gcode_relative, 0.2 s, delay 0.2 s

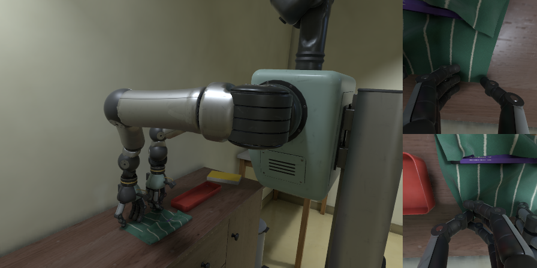R 600 -58 831, -1 0 -100, -6 100 0, 0, tips 0 -3 142, 23 -3 142, 0 12 148, -23 -3 143. L 610 79 822, 0 -1 -100, -6 100 -1, 38, tips 0 28 145, 23 -27 147, 0 -27 147, -23 -26 147. Base. Camera -110 682 1359, 55 -81 -21, -82 -57 5

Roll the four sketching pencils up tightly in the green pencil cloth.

T1 G91 G1 X-0.4 Y0.1 Z0.3
T2 G91 G1 X0.1 Y-0.3 Z-3.8 A0.0 B0.0 C0.0 S37.7
